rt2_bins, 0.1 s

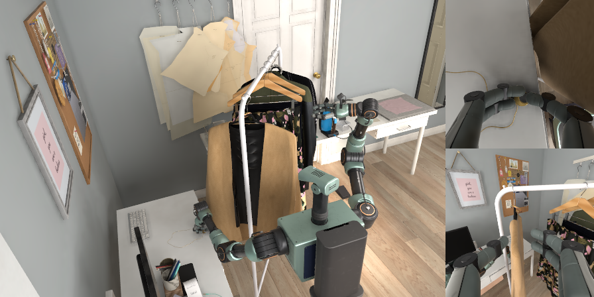R 404 -164 770, 58 80 -15, 81 -58 1, 36, tips 0 -27 145, 12 26 147, -12 26 147. L 643 421 2, 22 2 -97, -20 -98 -7, 8, tips 0 18 129, 12 -1 129, -12 -14 131. Camera -905 595 1545, 83 -19 -53, -28 -95 -10

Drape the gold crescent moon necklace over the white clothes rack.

0 128 128 128 128 128 128 182 128 128 128 128 128 128 128 128 128 128 128 129 128 128 128 255 128 128 128 128 128 128 128 128 128
